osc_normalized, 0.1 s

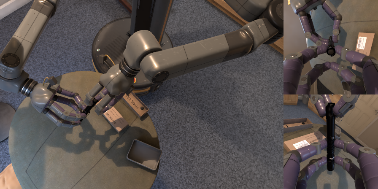R 647 294 101, -31 88 -37, 74 47 48, 11, tips 22 -15 175, 22 16 175, -22 16 175, -22 -18 175. L 591 333 173, 59 -14 -79, -80 2 -60, 14, tips 22 17 175, 22 -17 175, -22 -6 175, -22 6 175. Camera 731 563 894, -35 -19 -92, -67 74 10

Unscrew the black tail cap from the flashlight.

[0.000, 0.000, 0.000, 0.000, 0.000, 0.000, 1.00, 0.000, 0.000, 0.000, 0.000, 0.000, 0.000, 0.000, 0.000, 0.000, 0.000, 0.000, 0.000, -0.004, -0.005, -0.009, -0.054, 0.007, 0.084, 1.00, 0.000, 0.000, 0.000, 0.000, 0.000, 0.000, 0.000, 0.000, 0.000, 0.000, 0.000, 0.000]
